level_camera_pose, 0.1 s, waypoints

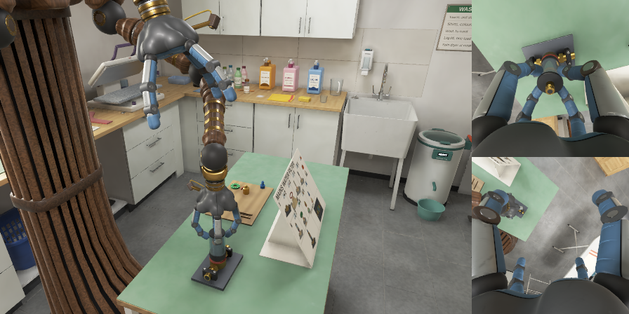R -102 199 679, 31 94 -15, -50 3 -87, 195, tips 0 -110 179, 109 0 179, 0 109 179, -109 0 179. L -66 693 861, 0 100 0, -13 0 99, 47, tips 0 32 178, 33 0 178, 1 -35 178, -34 0 178. Base. Camera 847, 0 43 90, 100 0 0
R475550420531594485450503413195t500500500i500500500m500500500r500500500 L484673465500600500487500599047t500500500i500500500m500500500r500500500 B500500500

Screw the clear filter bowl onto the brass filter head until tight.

L484674465499600500545500589034t500487494i482499492m500520491r519500492
